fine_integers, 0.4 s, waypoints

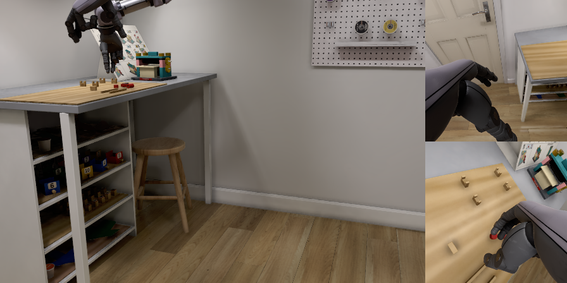R 191 -393 888, 1 30 -95, -14 -95 -30, 36, tips 15 21 124, 23 72 125, 5 72 125, -11 40 66, -27 38 60. L 160 200 1010, -12 -41 -91, -98 22 3, 96, tips 15 10 124, 26 -104 125, 5 -104 126, -11 -40 66, -27 -38 59. Base. Camera 59 1289 998, -16 -96 -24, -99 16 -1
19136,-39314,88757,-28323,1982,135,3592,1517,2112,12405,2274,7217,12537,500,7190,12496,-1128,3987,6650,-2708,3781,5985,15972,20002,100965,17339,-21451,3463,9600,1505,1036,12361,2581,-10431,12457,500,-10416,12560,-1130,-3995,6580,-2708,-3777,5930,0,0,0

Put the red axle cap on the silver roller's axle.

16983,-42734,86297,-31305,-2686,42,3627,1523,2084,12410,2275,7235,12464,500,7196,12495,-1129,3986,6676,-2709,3779,6011,15997,19990,100971,17347,-21420,3502,9600,1515,1109,12334,2594,-10463,12536,500,-10348,12574,-1154,-4032,6533,-2735,-3771,5939,1,-8,-1
